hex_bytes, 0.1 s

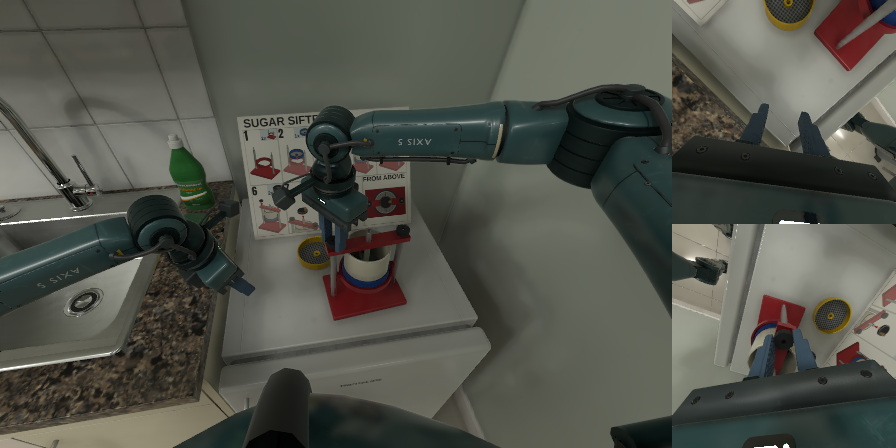R -4 386 370, 0 100 0, -70 0 72, 26. L -184 454 327, 25 94 24, 70 0 -72, 42. Base. Head -8 43. Camera 1428, 0 68 73, 100 0 0

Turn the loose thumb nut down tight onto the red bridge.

8008008007FF80AA77CDE8008008008008008009D4800800800800800
